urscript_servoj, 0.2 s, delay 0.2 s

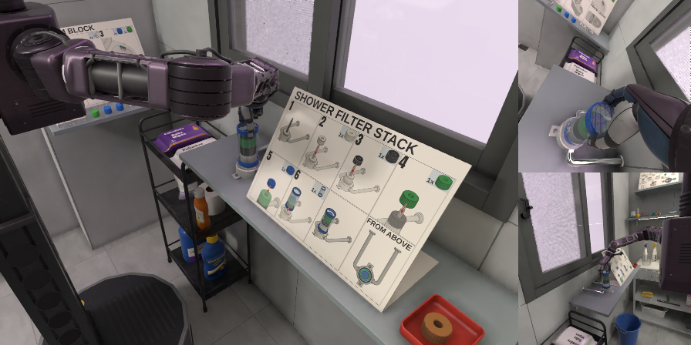R joints 99 67 -113 106 113 -43 -40, 459 -212 140, 0 0 -100, 42 91 0, 51, tips 12 7 105, 20 71 105, 6 71 105, -8 33 52, -17 33 47. Torso joints 726. Base. Camera -23 -885 587, 50 64 -58, 79 -61 -1
servoj([1.7232, 1.1712, -1.9726, 1.8467, 1.9684, -0.7581, -0.6980])
rq_move(93)
set_thumb([0.012, 0.007, 0.105])
set_index([0.020, 0.071, 0.105])
set_middle([0.006, 0.071, 0.105])
set_ring([-0.008, 0.033, 0.052])
set_little([-0.017, 0.033, 0.047])
set_torso([0.726])
set_base([0.000, 0.000, 0.0000])

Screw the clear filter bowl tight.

servoj([1.7998, 1.2201, -2.0683, 2.1190, 1.1285, -0.7165, 0.6016])
rq_move(140)
set_thumb([0.014, 0.025, 0.103])
set_index([0.019, 0.062, 0.105])
set_middle([0.005, 0.061, 0.103])
set_ring([-0.008, 0.033, 0.050])
set_little([-0.017, 0.033, 0.045])
set_base([0.000, 0.000, -0.0002])
